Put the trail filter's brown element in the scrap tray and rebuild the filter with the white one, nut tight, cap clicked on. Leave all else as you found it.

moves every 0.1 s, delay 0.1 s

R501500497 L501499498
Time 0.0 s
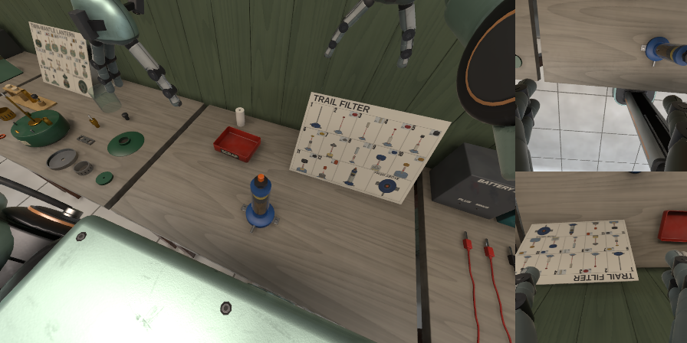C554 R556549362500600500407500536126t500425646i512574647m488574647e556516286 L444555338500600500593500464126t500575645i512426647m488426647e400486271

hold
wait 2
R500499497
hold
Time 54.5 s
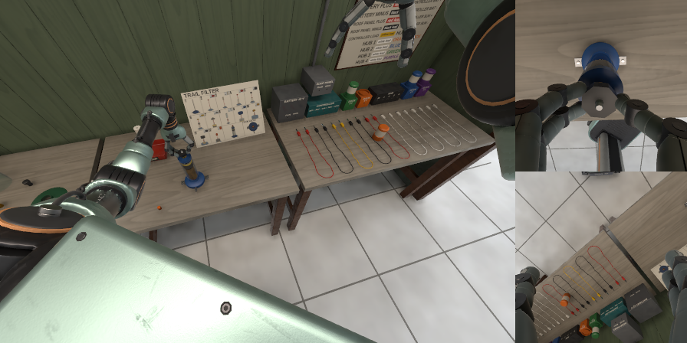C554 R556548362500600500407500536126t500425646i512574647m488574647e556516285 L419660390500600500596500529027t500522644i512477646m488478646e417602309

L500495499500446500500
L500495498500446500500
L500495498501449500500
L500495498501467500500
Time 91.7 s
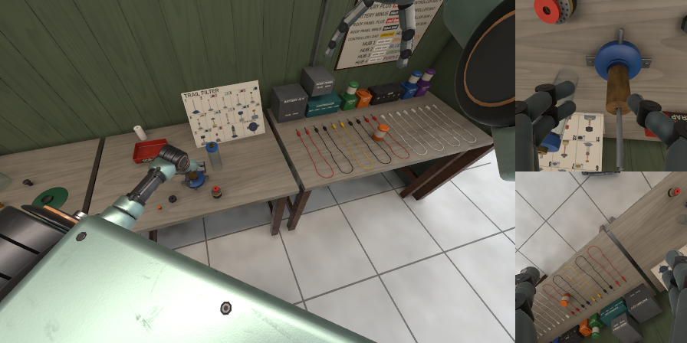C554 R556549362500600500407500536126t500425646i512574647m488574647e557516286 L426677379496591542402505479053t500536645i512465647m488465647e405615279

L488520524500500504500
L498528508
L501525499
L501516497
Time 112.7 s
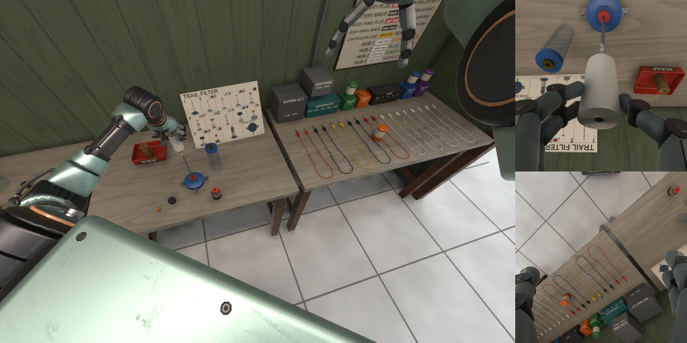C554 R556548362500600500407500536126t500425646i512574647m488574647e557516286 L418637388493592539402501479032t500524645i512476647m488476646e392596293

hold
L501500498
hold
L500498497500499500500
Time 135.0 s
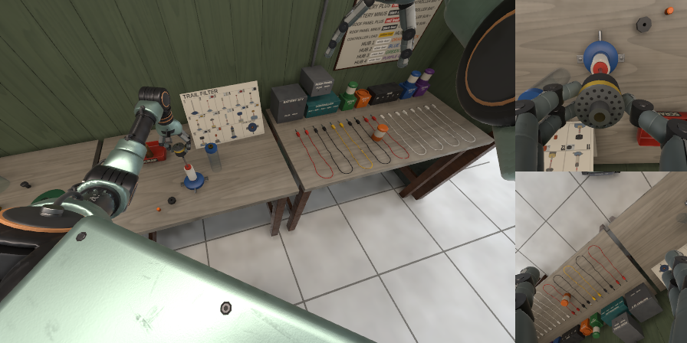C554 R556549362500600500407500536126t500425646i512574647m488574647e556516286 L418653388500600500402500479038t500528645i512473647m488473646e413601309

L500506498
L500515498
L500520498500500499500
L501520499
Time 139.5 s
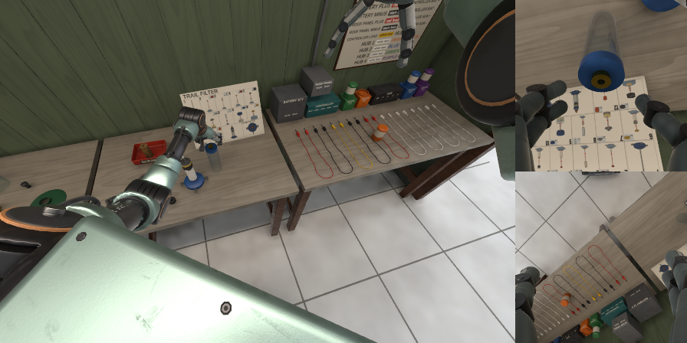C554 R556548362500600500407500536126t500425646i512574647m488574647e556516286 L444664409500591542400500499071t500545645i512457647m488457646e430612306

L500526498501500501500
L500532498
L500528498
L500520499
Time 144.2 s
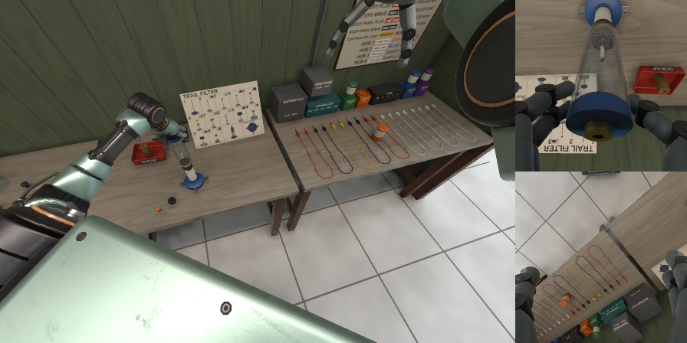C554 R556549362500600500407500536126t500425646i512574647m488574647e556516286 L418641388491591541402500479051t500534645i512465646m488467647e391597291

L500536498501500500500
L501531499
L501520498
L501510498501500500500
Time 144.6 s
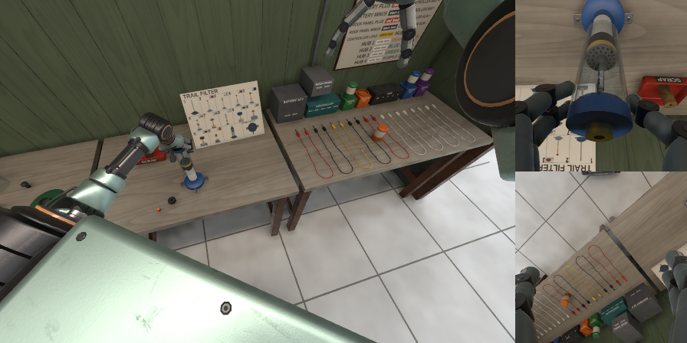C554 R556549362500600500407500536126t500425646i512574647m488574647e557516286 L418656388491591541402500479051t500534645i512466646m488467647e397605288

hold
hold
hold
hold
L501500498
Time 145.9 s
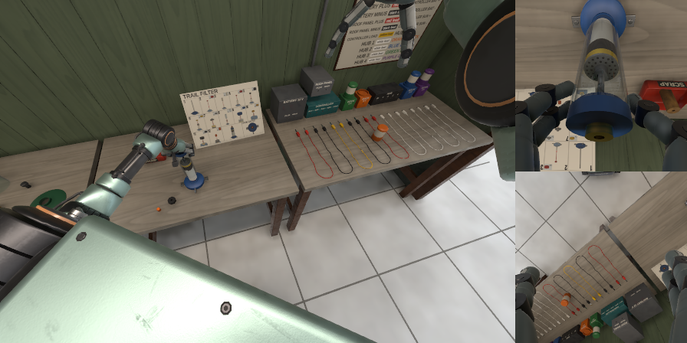C554 R556549362500600500407500536126t500425646i512574647m488574647e557516286 L418661388491590542402500479051t500534645i512466646m488467647e399608287

L500512498
L500517498
L501519498
L501518498
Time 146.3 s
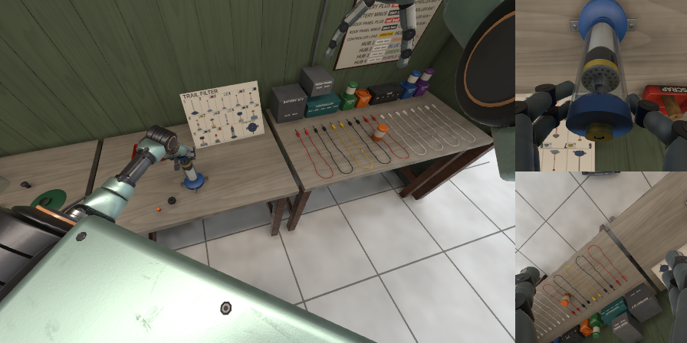C554 R556549362500600500407500536126t500425646i512574647m488574647e557516286 L418667388491590542402500479051t500534645i512466646m488467647e402610286

L500512499
L501505499
hold
L501498498
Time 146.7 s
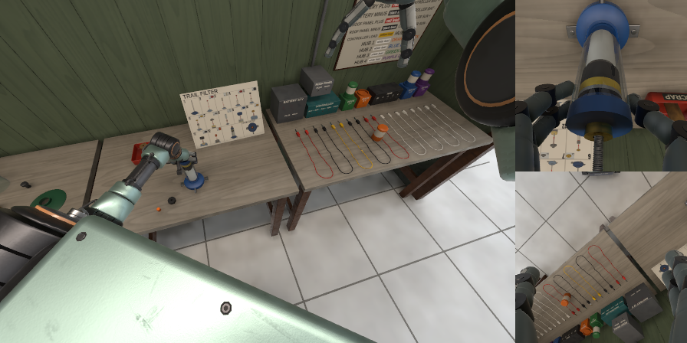C554 R556549362500600500407500536126t500425646i512574647m488574647e557516286 L418673388491590542402500479051t500534645i512466646m488467647e405613286

hold
Lt500487497i500510499m500510498
Lt500496500i500504500m500503500
Lt500501500i500499500m500499500
Lt500502500i500498500m500498500
L500499498t500503500i500497500m500497500
Lt500504500i500496500m500496500
Lt500507500i500494500m500493500
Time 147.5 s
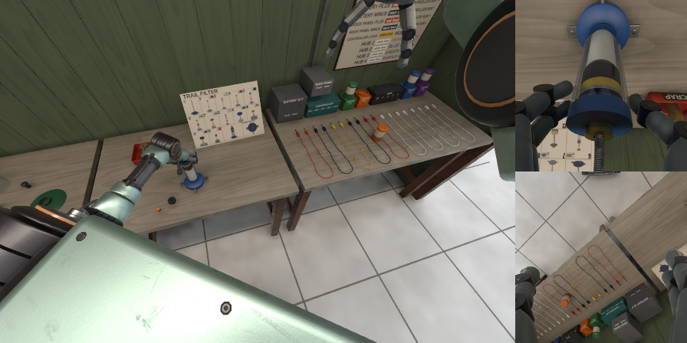C554 R556549362500600500407500536126t500425646i512574647m488574647e556516286 L418673388491590542402500479057t500537645i512463647m488464647e405613286

hold
hold
hold
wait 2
L501485499
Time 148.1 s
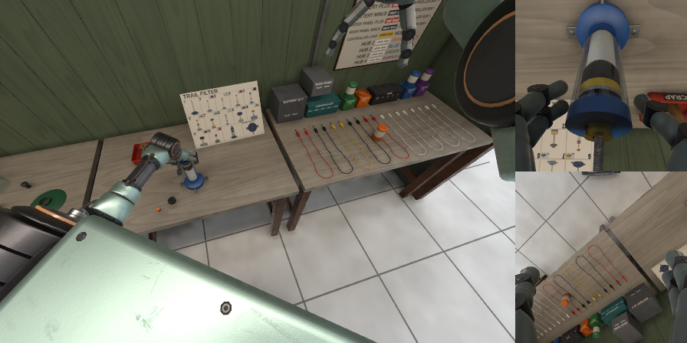C554 R556549362500600500407500536126t500425646i512574647m488574647e556516286 L418673388491590542402500479069t500543645i512458647m488458647e405613286

L501471499
L500463499
L500464497500499500500
L502472489499493497500
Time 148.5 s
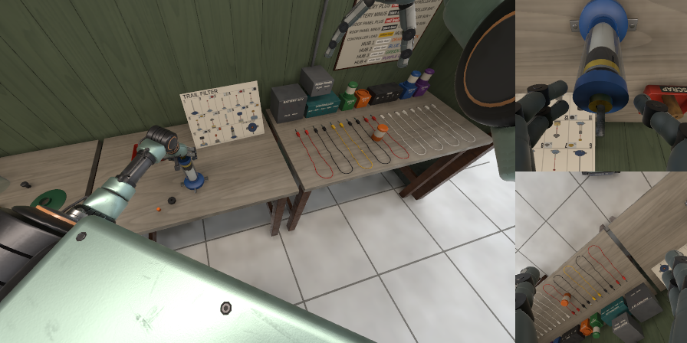C554 R556549362500600500407500536126t500425646i512574647m488574647e556516286 L418664388491590542402500479069t500543645i512458647m488458647e401609286

L504481480498487494500
L502489476497484493500
L499492476497483492500
L493497478497483492500
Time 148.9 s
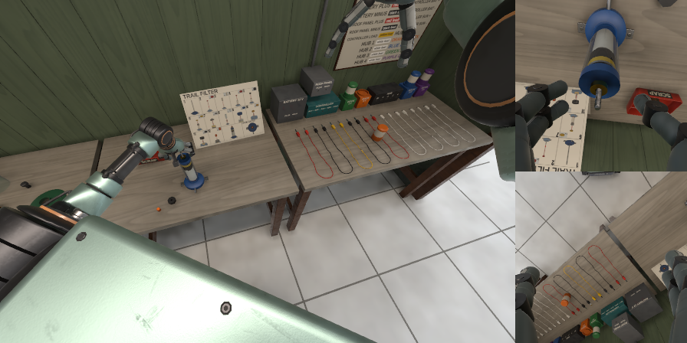C554 R556549362500600500407500536126t500425646i512574647m488574647e557516286 L419656382491592539407506464069t500543645i512458647m488458647e394604285

L487502479497483493500
L482506481497482493500
L479508481497482493500
L479509482497482494500
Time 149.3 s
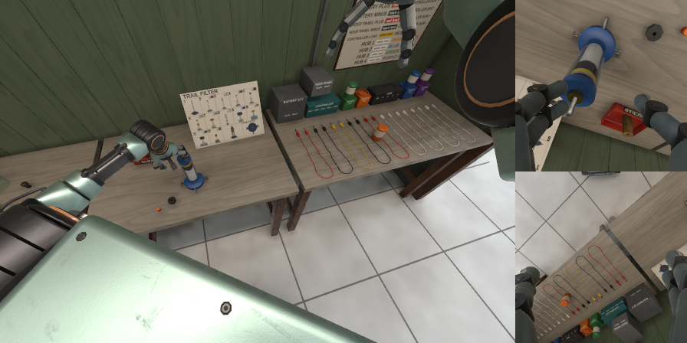C554 R556549362500600500407500536126t500425646i512574647m488574647e557516286 L414657373491594533420513441069t500543645i512458647m488458647e385595282

L479509482497482494500
L479510482496482493500
L480511483496483494500
L483513485497482494500
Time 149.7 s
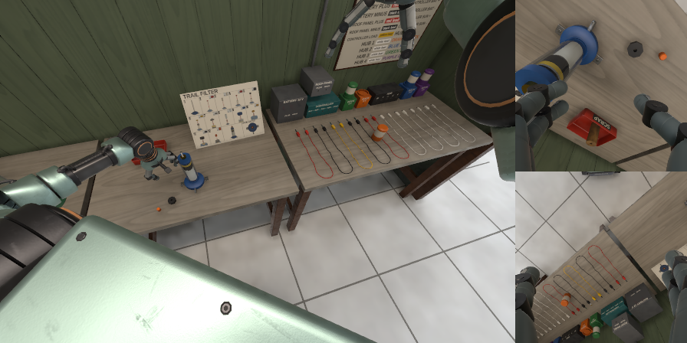C554 R556549362500600500407500536126t500425646i512574647m488574647e557516286 L405661366493596526439517422069t500543645i512458647m488458647e378584281

L486514487497482495500
L489517489497482495500
L491520491497482496500
L494522494497481496500
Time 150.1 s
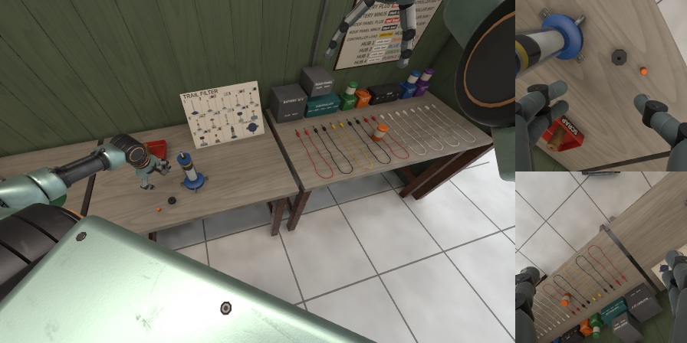C554 R556549362500600500407500536126t500425646i512574647m488574647e557516286 L399668361494598520463517409069t500543645i512458647m488458647e376582279

L497524496497481497500
L499526498496481497500
L500527499496482497500
L500528499496481497500
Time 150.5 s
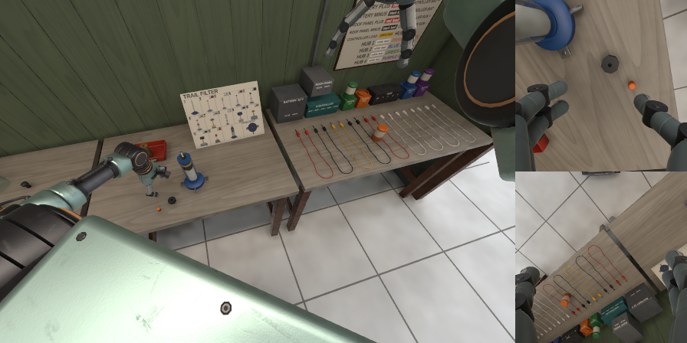C554 R557549362500600500407500536126t500425646i512574647m488574647e557516286 L397679360495599513490513401069t500543645i512458647m488458647e383595278

L500527499497482498500
L501527499497482498500
L500528499497481498500
L500528499497481498500
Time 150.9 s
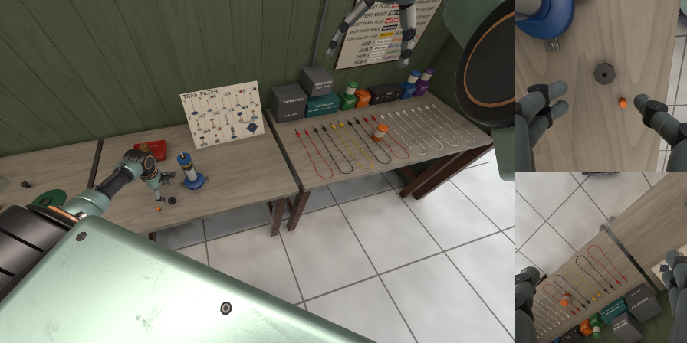C554 R556549362500600500407500536126t500425646i512574647m488574647e557516286 L397691360497600507518507402069t500543645i512458647m488458647e394606280

L501527499497482498500
L501522499497485498500
L501516499498489498500
L500508499499494499500
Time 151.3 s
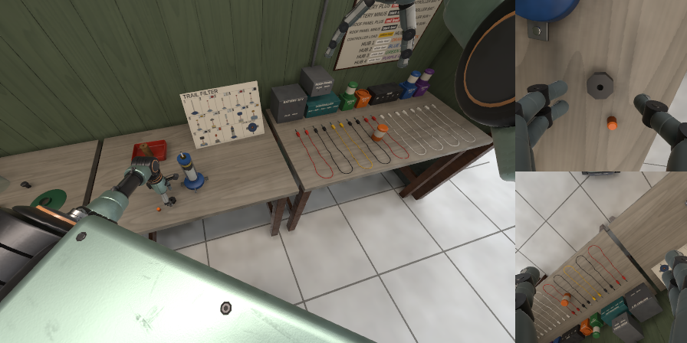C554 R556549362500600500407500536126t500425646i512574647m488574647e557516286 L397703360499600501542501409069t500543645i512458647m488458647e403611286

hold
hold
hold
hold
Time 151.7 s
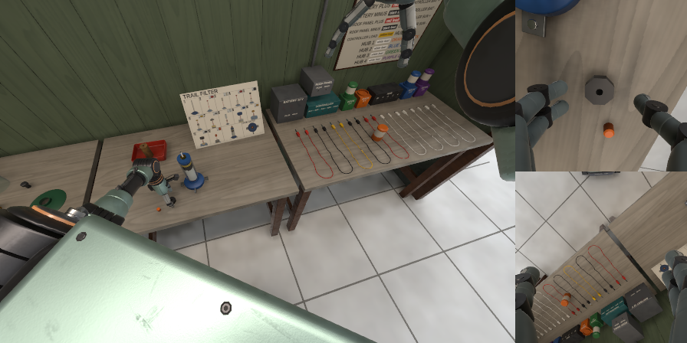C554 R556549362500600500407500536126t500425646i512574647m488574647e557516286 L397705360500600500547499412069t500543645i512458647m488458647e405612288

hold
L500498499
hold
L500498499
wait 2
L501507499t500491500i500508500m500508500
L501515499501499501500t500498500i500501500m500501500
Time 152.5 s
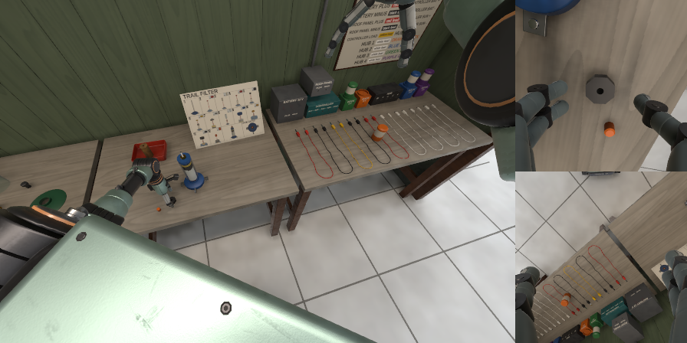C554 R556549362500600500407500536126t500425646i512574647m488574647e557516286 L397705360500600500547500412068t500543645i512458647m488458647e405612288

L501517499t500493499i500505499m500505499
L501512499t500495500i500505500m500505500
L501505498500500500500i500505500
Lt500495500i500505500m500505500
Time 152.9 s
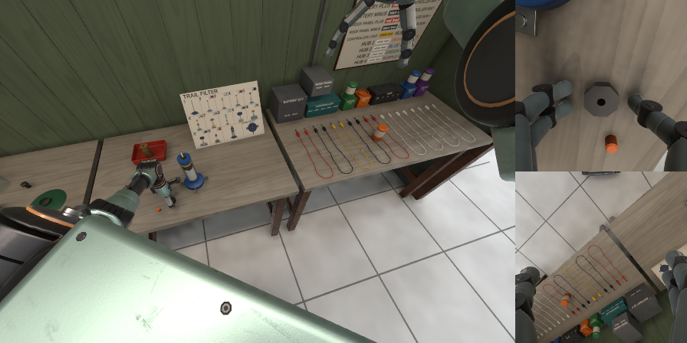C554 R556549362500600500407500536126t500425646i512574647m488574647e557516286 L397712360500600500548500412055t500536645i512464646m488464646e410613291

L500499498t500497500i500505500m500505500
Lt500494499
Lt500488498i500509499m500509499
Lt500485497i500511498m500512498
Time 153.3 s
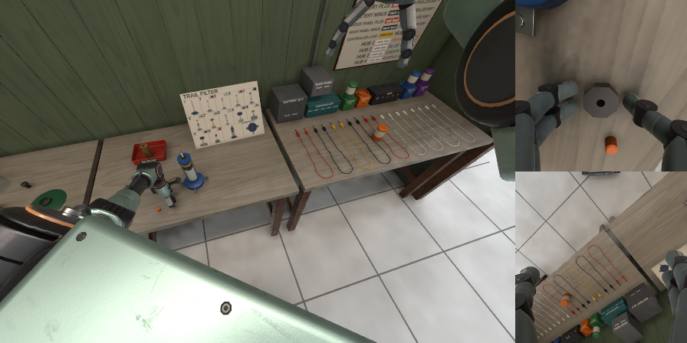C554 R556548362500600500407500536126t500425646i512574647m488574647e557516286 L397712360500600500547500412045t500530645i512469646m488468647e410613292

Lt500503501i500500501m500501500
L501498498t500509502i500496501m500496501
L501499498t500511502i500494501m500494501
L501499498t500505501i500494501m500497501
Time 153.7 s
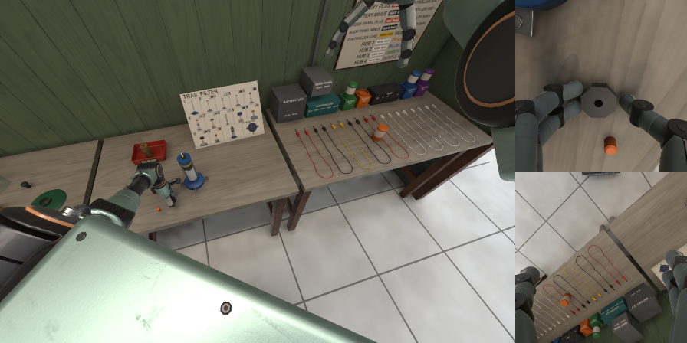C554 R556549362500600500407500536126t500425646i512574647m488574647e556516286 L397712360500600500547500412040t500529645i512472646m488472646e410613292

Lt500502500m500498500
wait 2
Lt500491500i500508500m500509500
Lt500488500i500512500m500512500
Lt500488500i500512500m500512500
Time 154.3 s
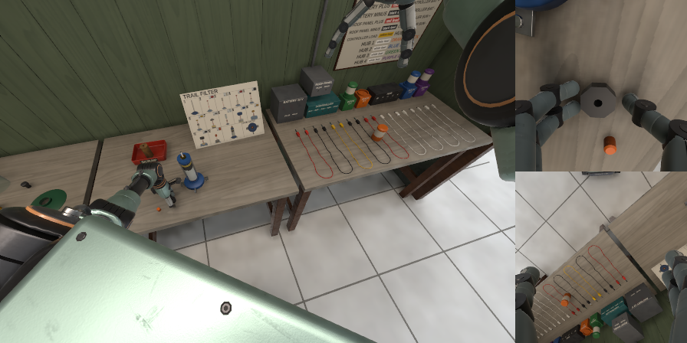C554 R556549362500600500407500536126t500425646i512574647m488574647e556516286 L397712360500600500548501412039t500528646i512471647m488473647e410613292

Lt500496499i500504499m500503499
Lt500487495i500507497m500509497
Lt500478490i500514494m500516493
L500497499t500475489i500517494m500519493
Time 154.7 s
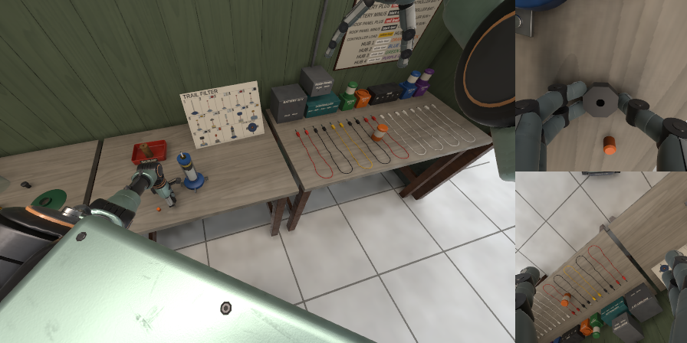C554 R556549362500600500407500536126t500425646i512574647m488574647e556516286 L397712360500600500548500412029t500523645i512477646m488477646e410613292

L500490498t500475490i500518494m500520493
L500483498500497500500t500476490
L501479498500491500500
L501475499500485500500
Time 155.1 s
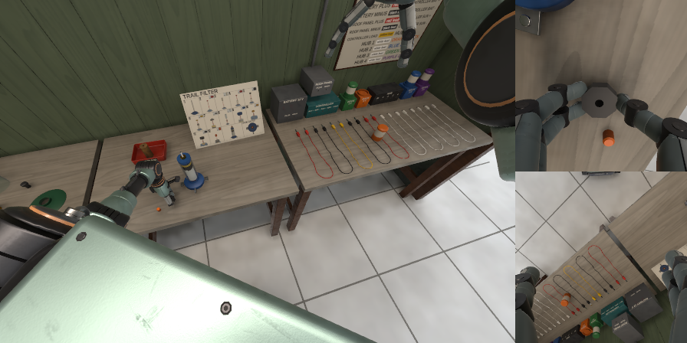C554 R556549362500600500407500536126t500425646i512574647m488574647e557516286 L397708359500600500550500414027t500522644i512478646m488478646e408613289

L501472499500482500500
L500470499500480500500
L500470498500480500500
L501471498500480499500
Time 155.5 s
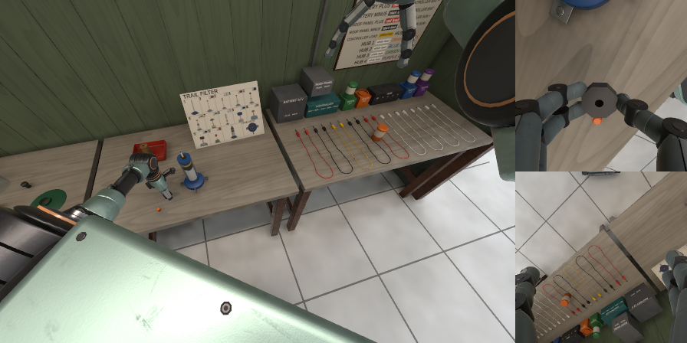C554 R556549362500600500407500536126t500425646i512574647m488574647e557516286 L397697360499600500571500430027t500522644i512478646m488478646e401610285

L501470499500480499500
L500470499500480500500
L500470499500480500500
L501470499500479500500
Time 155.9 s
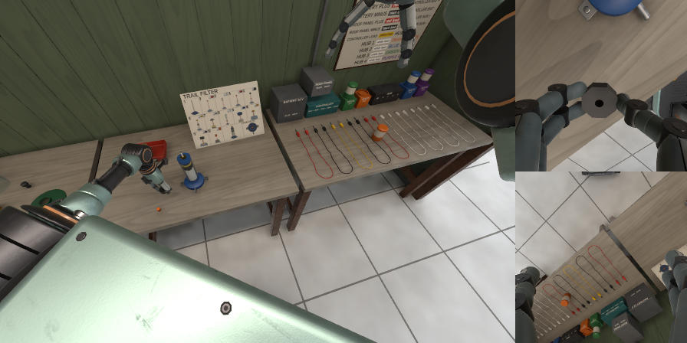C554 R556549362500600500407500536126t500425646i512574647m488574647e557516286 L397685360500600500588500453027t500522644i512478646m488478646e393604283

L502470500500480500500
L503472501500480500500
L504474503500480500500
L506475507500480500500
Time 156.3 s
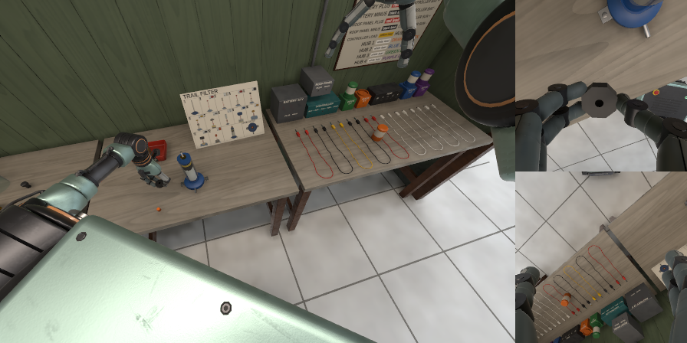C554 R556549362500600500407500536126t500425646i512574647m488574647e557516286 L398674360499600500598501480027t500522644i512478646m488478646e387597283

L508476510500480499500
L511478512500480499500
L512479514500480500500
L513481516500480500500
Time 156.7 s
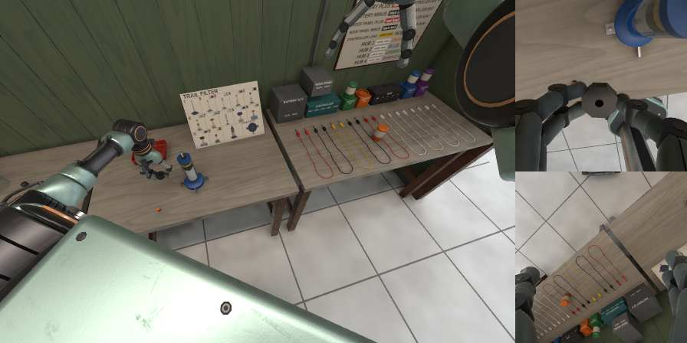C554 R557549362500600500407500536126t500425646i512574647m488574647e557516286 L401665365500600500600500509027t500522644i512478646m488478646e387595287

L514482516500480500500
L515482517501480501500
L514481517501480501500
L514482517500480500500
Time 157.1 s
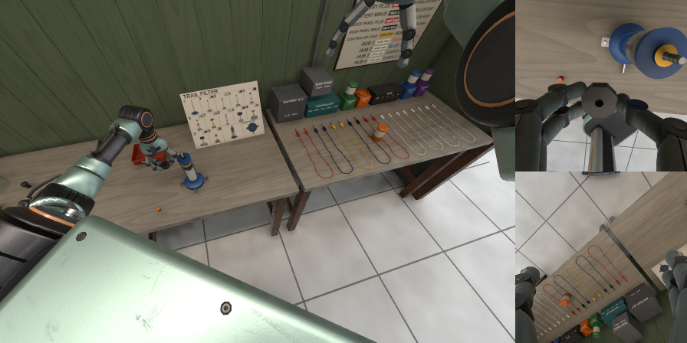C554 R556549362500600500407500536126t500425646i512574647m488574647e557516286 L407657373500600500593500538027t500522644i512478646m488478646e393598293

L514482517500480500500
L514482517500480500500
L514482517501480500500
L514483517501481500500
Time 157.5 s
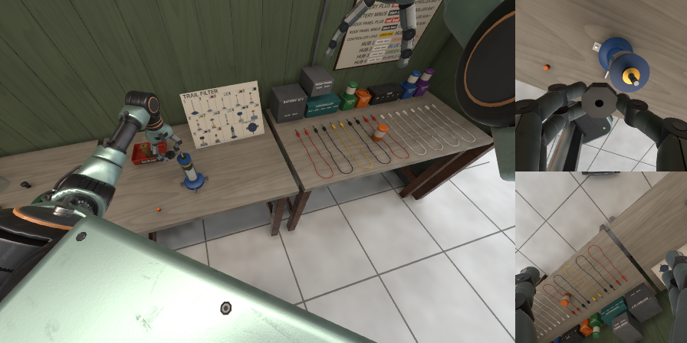C554 R556549362500600500407500536126t500425646i512574647m488574647e557516286 L412650381500600500578500563027t500522644i512478646m488478646e402600301

L514483517500480501500
L512489514500480501500
L510499509500480500500
L505509504501483500500
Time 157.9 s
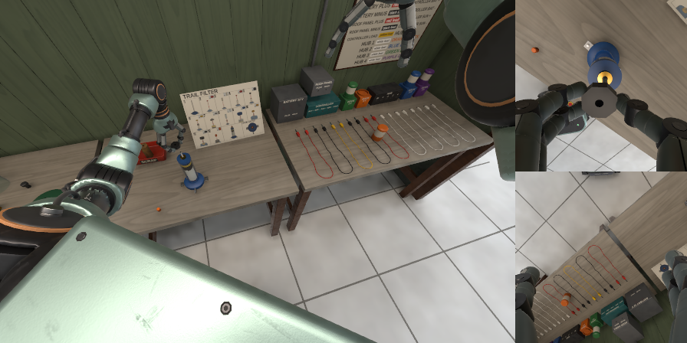C554 R556548362500600500407500536126t500425646i512574647m488574647e556516286 L418646388500600500557500582027t500522644i512478646m488478646e410600309

L502513501501485500500
L500513498501490500500
L500511497
L500507498
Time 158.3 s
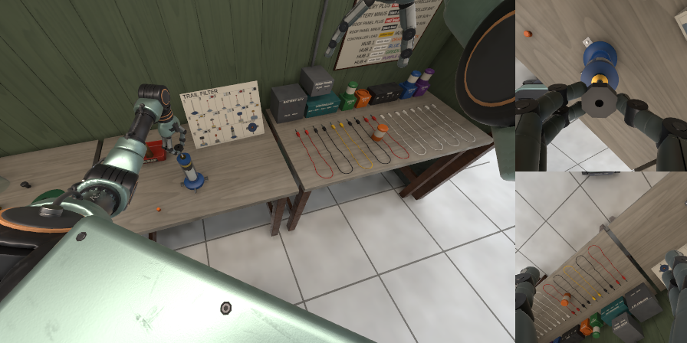C554 R556548362500600500407500536126t500425646i512574647m488574647e556516286 L418651389500600500540500592027t500522644i512478646m488478646e413601309

L501502498500500500500
hold
hold
hold
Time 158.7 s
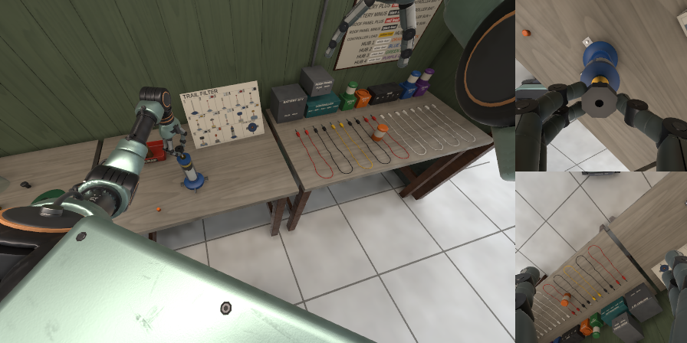C554 R556549362500600500407500536126t500425646i512574647m488574647e556516286 L418653389500600500540500592027t500522644i512478646m488478646e413601309

L500499498
hold
L500501498
L500502499
L501503499
L501502499
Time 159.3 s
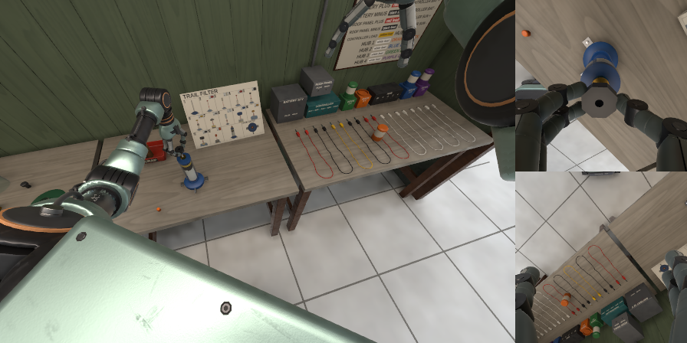C554 R556548362500600500407500536126t500425646i512574647m488574647e556516286 L418654389500600500540500592027t500522644i512478646m488478646e414602309

L501503498
L500502498t500477491m500521493
L500501498
hold
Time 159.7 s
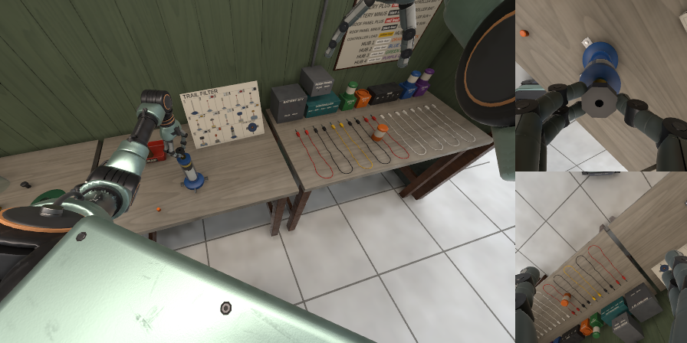C554 R556548362500600500407500536126t500425646i512574647m488574647e556516286 L418655389500600500540500592027t500522644i512478646m488478646e414602309

L501499498
hold
L501499498
L501503498499500500500
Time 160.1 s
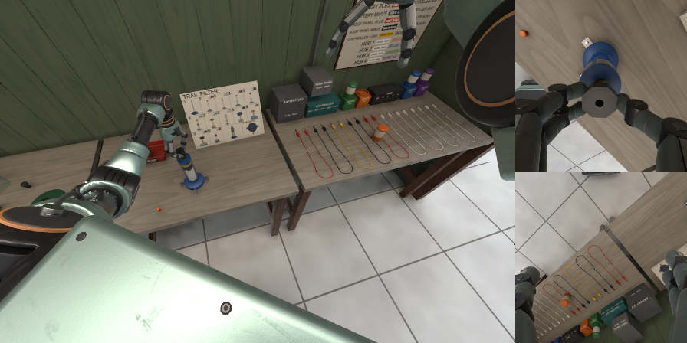C554 R556548362500600500407500536126t500425646i512574647m488574647e556516286 L418656389500600500540500592027t500522645i512478646m488478646e414602309

L501508498
L501510499498500501500
L500509499498504501500
L501505499499523500500
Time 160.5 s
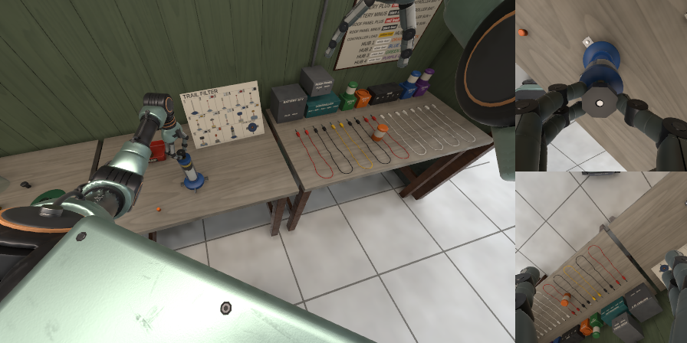C554 R556548362500600500407500536126t500425646i512574647m488574647e556516286 L418659389500600498540502592027t500522645i512478646m488478646e416602310

L501501498500543500500
L501500498501555500500
L501500498500557500500
L501500498500557500500
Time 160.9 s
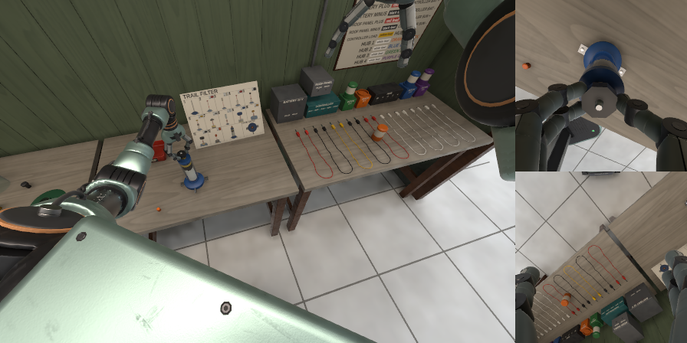C554 R556548362500600500407500536126t500425646i512574647m488574647e556516286 L418660389498600498580502560027t500522645i512478646m488478646e417603310

L501500498500557500500
L500500497500558500500
L500500497500557500500
L500500498500557500500
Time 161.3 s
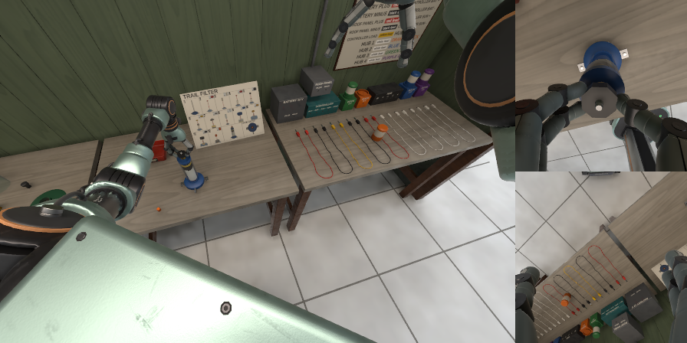C554 R556549362500600500407500536126t500425646i512574647m488574647e556516286 L418660389498600500598502482027t500522645i512478646m488478646e416604309

L500500498500557500500
L500500498500557500500
L500500498500558500500
L500500498500557500500
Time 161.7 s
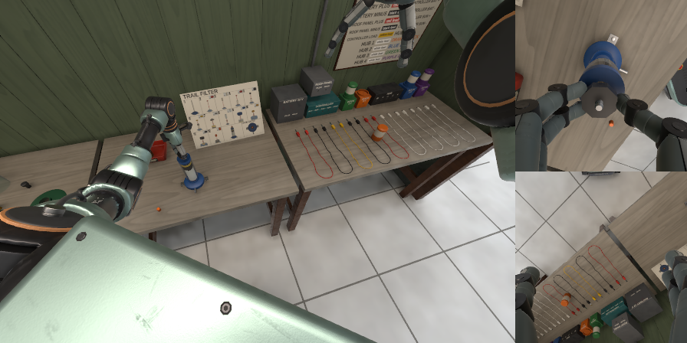C554 R556549362500600500407500536126t500425646i512574647m488574647e556516286 L418660388498600502554502416027t500522645i512478646m488478646e415604308

L500500498500557500500
L500500499500558500500
L500500499500558500500
L500500499500558500500
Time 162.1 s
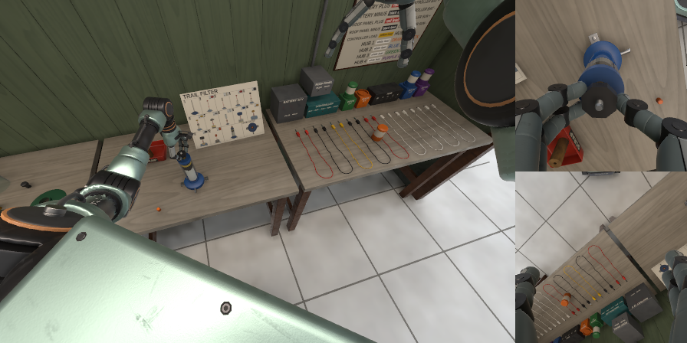C554 R556549362500600500407500536126t500425646i512574647m488574647e556516286 L418660388500600503475502403027t500522645i512478646m488478646e414604307

L500500499500557500500
L500500499499557500500
L500500499499558500500
L501500499500558500500
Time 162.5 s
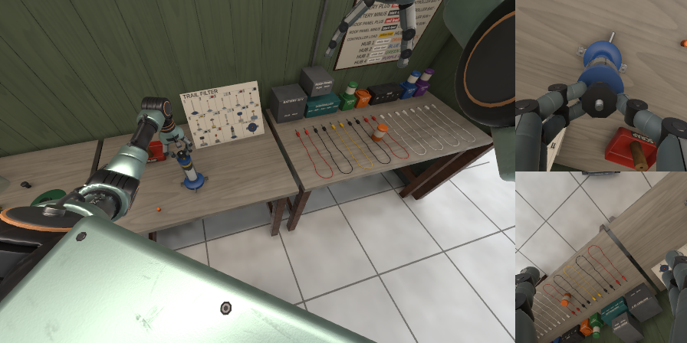C554 R556548362500600500407500536126t500425646i512574647m488574647e556516286 L418660389502600502412502452027t500522645i512478646m488478646e414603308

L501500499500557500500
L501500499500558500500
L501500499500558501500
L501501499500557501500
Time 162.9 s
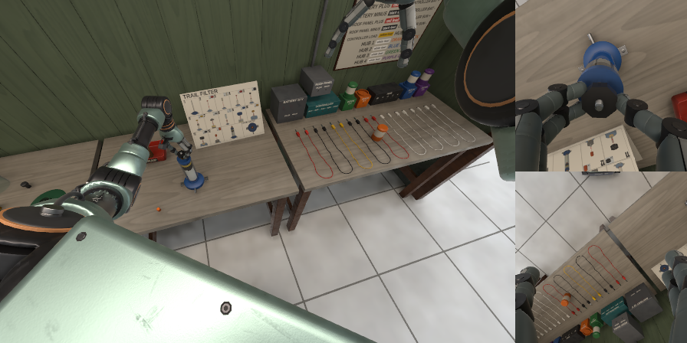C554 R556548362500600500407500536126t500425646i512574647m488574647e556516286 L418661389503600500405503532027t500522645i512478646m488478646e415602309

L501501499500557500500
L501500499499558500500
L501500499500553500500m500521492
L501501499500534500500
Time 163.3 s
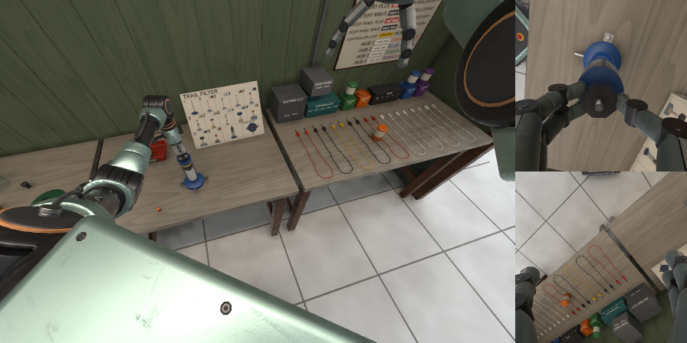C554 R556548362500600500407500536126t500425646i512574647m488574647e556516286 L418661389501600498460503592027t500522645i512478646m488478646e416602310

hold
L500500498500503501500
hold
L500500498500500500500
